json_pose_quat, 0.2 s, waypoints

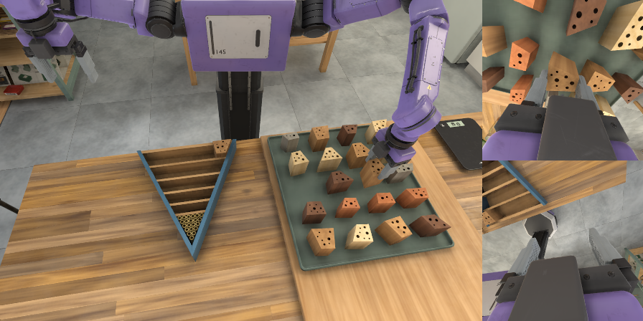R 389 -412 352, 0 0 -100, 0 -100 0, 94. L 516 403 128, 0 0 -100, -95 -30 0, 52. Base. Camera 940 9 787, -56 0 -83, 0 100 0
{"right": {"position": [0.389, -0.412, 0.352], "rotation": [0.000, -1.000, -0.001, -0.001], "gripper": 0.094}, "left": {"position": [0.516, 0.403, 0.128], "rotation": [0.001, -0.805, 0.593, -0.001], "gripper": 0.052}, "base": [0.000, 0.000, 0.000]}

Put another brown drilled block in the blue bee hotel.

{"right": {"position": [0.388, -0.413, 0.352]}, "left": {"position": [0.515, 0.391, 0.175], "gripper": 0.042}}
